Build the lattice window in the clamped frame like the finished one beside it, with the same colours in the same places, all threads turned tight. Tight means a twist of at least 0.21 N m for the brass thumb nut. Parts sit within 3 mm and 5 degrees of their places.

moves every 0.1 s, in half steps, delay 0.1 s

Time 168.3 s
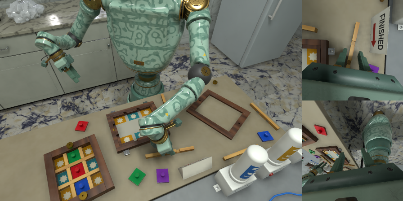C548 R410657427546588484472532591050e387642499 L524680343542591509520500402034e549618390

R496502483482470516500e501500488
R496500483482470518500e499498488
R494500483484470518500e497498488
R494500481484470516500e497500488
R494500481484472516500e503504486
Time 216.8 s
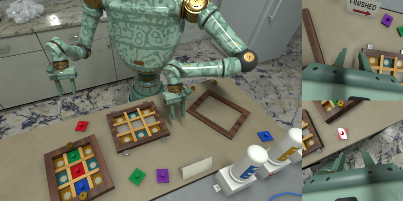C548 R404659402506591458401499484050e402651483 L536671376515586452405499469037e596609403

L610498485498504498500
L610498487498504500500
L612498487498504500500
L610500487498504500500
L610500485500504500500
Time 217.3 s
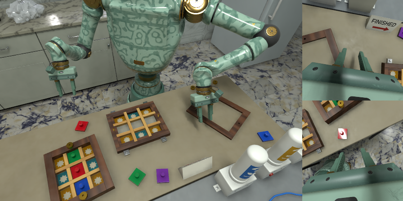C548 R404659402506590458401499484050e402651483 L567670372514585450404500472037e618593422

L610498485500506500500
L610498487498506500500
L608500487498504500500
L610500487498504500500
L612498485498504500500
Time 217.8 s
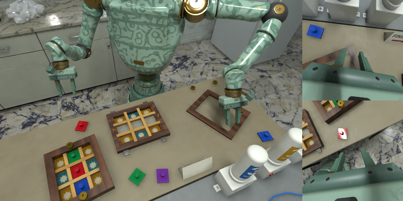C548 R404659402506591458401499484050e402651483 L597671369512585449403500477037e625578438

L610498487498504500500e505478529
L608502487498504500500
L606506487498504500500
L598512488498504500500
L582520488498504500500
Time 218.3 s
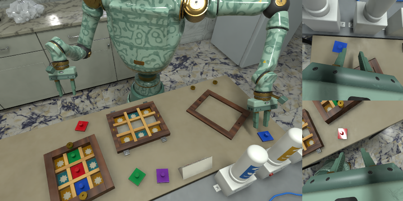C548 R404659402506591458401499484050e402651483 L627672365510584447402500481037e626572444

L557524492
L531526495
L512520497
hold
hold
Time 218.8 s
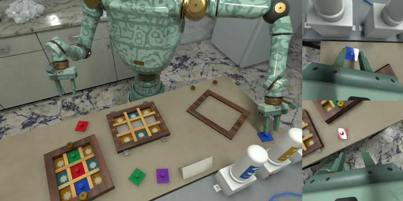C548 R404659402506591458401499484050e402651483 L637678364509584446402500482037e625575439

hold
hold
L500512498
L498526498500500498500
L498532498
L500530498
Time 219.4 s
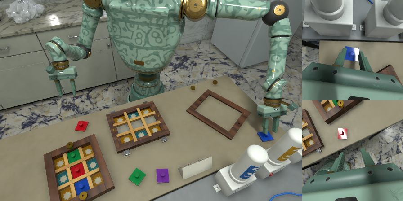C548 R404659402506591458401499484050e402651483 L637681363510584446402500482037e625578438

L500522500
L500512500
hold
hold
hold
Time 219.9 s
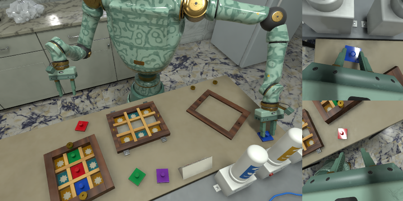C548 R404659402506591458401499484050e402651483 L637686363510584446402501482037e625582436

L500500500500500500462
hold
hold
hold
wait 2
L500486502
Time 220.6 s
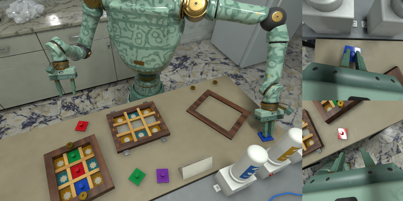C548 R404659402506591458401499484050e402651483 L637686363510584446402501482016e624582436

L498470502
L492450501
L478434502e507458531
L447434505500498500500
L417448506
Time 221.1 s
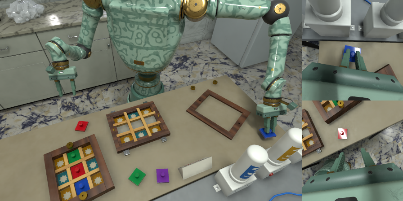C548 R404659401506591458401499484050e402651483 L635676363511584447402501482016e625575440

L401468506500496500500
L393482505
L391492505500496502500
L389498507
L391500507500498500500
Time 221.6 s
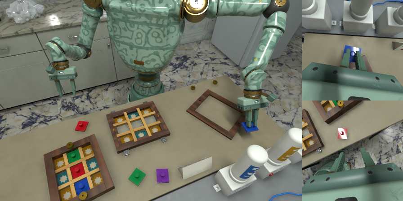C548 R404659402506591458401499484050e402651483 L609668365512584447402501478016e626574443

L391500507500496500500
L391500507
L389498507500496502500
L391500505500496500500
L391500505500496500500
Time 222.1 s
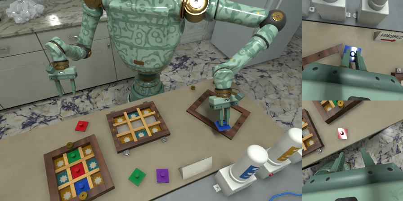C548 R404659402506591458401499484050e402651483 L579668366513584447403500475016e623585431

L391500507500496500500e451558427
L391498507500496500500
L391498505
L391500507500496500500
L391498507
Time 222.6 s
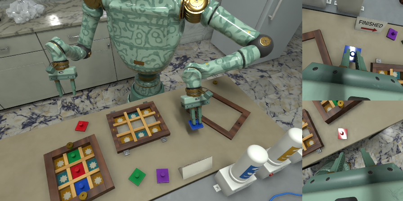C548 R404659401506591458401499485050e402651483 L549668367515584448404500472016e608601412

L391498507500496500500
L391498507
L391498505498496500500
L391498507
L391500507500498502500
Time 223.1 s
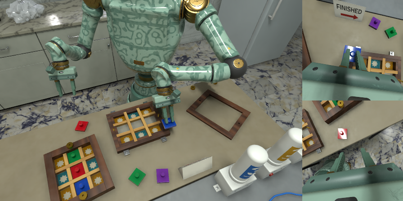C548 R404659401506591458401499485050e402651483 L519668369518584448405500468016e582614396

L393500507500496502500
L391498507
L391500507500498500500
L393506507500496502500
L403514508
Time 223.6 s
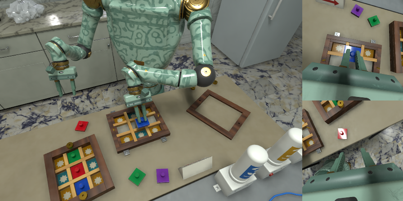C548 R404659401506591458401499485050e402651483 L489668370520584449406501465016e551619391

L415524505500498502500
L439534504
L464540502
L486534501
L498524500
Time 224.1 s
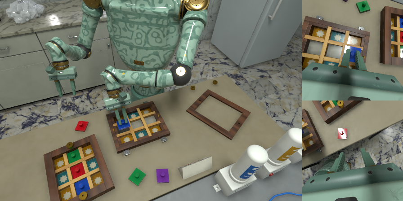C548 R404659402506591458401499484050e402651483 L469675371520584449407500463016e530622396

hold
hold
L502500500
hold
hold
L500502502500498498500
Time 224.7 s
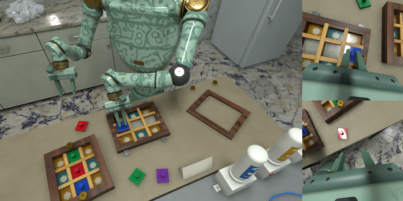C548 R404659402506591458401499484050e402651483 L469678371520584449407500463016e530623397

L500506502
L500506500
L500506500
L500506502
L500508502
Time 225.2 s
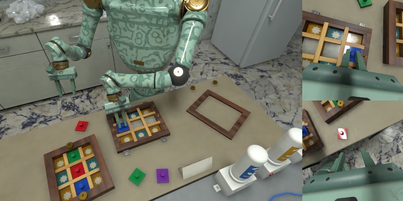C548 R404659402506591458401499484050e402651483 L469680371521584449407500463016e529623397

L502510500
L502512500
L500510500
L500508502
L500508502
